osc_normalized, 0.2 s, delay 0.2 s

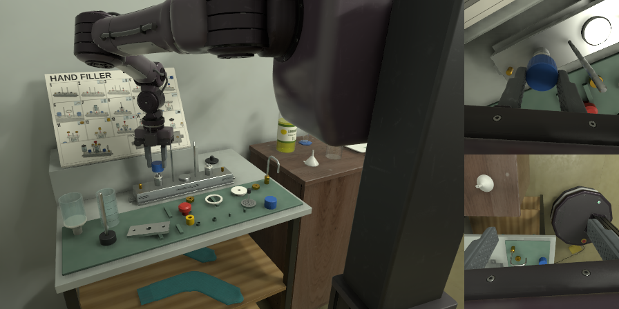R 421 -332 362, -1 0 -100, -96 -26 1, 110. L 539 332 116, 0 1 -100, -37 -93 0, 37. Camera -404 382 531, 88 -28 -39, -31 -95 1

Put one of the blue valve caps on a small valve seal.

[-0.001, 0.002, 0.001, 0.000, 0.000, 0.000, -1.00, 0.000, 0.000, 0.000, 0.000, 0.000, 0.000, 0.42]
